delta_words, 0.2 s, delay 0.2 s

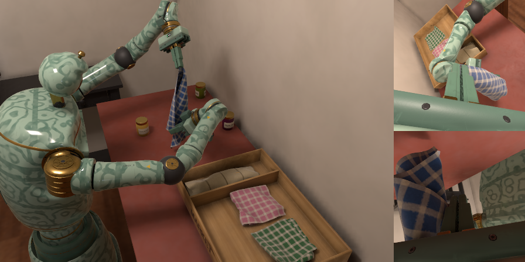R -100 766 1029, -78 58 24, -30 -1 -95, 2. L -66 496 1055, 20 66 -72, -78 56 29, 2. Base. Camera 906, 0 60 80, 100 1 0

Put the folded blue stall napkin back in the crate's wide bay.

R right 15 up 21 near 15 tipnear 1 cw 5 tipright 2 close 2 L left 1 away 6 ccw 1 tipleft 1 close 2 B500500500
